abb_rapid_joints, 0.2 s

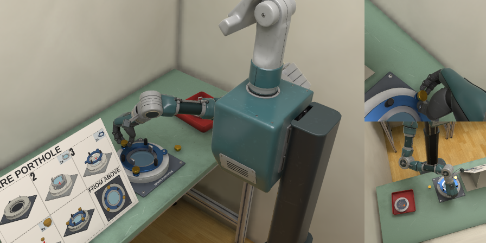R joints 37 26 -53 103 16 -80 50, 558 -30 69, 1 0 -100, 100 6 1, 23, tips 15 28 124, 24 66 126, 6 64 127, -10 43 55, -22 42 51. Torso joints 792. Base. Camera -365 871 1112, 48 -64 -60, -78 -62 3
MoveAbsJ [37.0,25.6,-52.7,102.6,15.8,-80.2,50.4], vmax, fine, tool0;
g_MoveTo 22.7;
Set_thumb [15.2,27.6,124.1];
Set_index [24.4,66.3,126.4];
Set_middle [5.8,64.2,127.3];
Set_ring [-10.2,43.4,55.4];
Set_little [-21.9,41.6,50.7];
Set_torso [792.1];
Set_base [0.0,0.0,0.0];

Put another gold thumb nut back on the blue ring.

MoveAbsJ [37.1,25.4,-52.8,102.6,15.9,-80.4,50.3], vmax, fine, tool0;
g_MoveTo 28.9;
Set_thumb [15.2,22.6,124.1];
Set_index [24.5,70.3,125.3];
Set_middle [5.8,69.2,125.7];
Set_ring [-10.3,43.0,56.3];
Set_little [-21.3,41.2,51.4];
Set_base [0.1,0.0,0.0];
